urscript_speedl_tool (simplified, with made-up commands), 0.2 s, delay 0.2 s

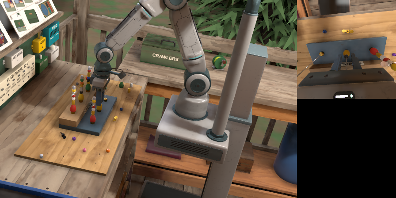R -104 779 1347, 1 100 0, -16 0 -99, 30. Base. Camera 865, 7 48 87, 99 -14 0

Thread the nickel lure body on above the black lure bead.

speedl(in_tool([0.000, 0.000, -0.083, 0.00, 0.00, 0.00]), a=5)
rq_move(186)
set_base([0.000, 0.000, 0.00])
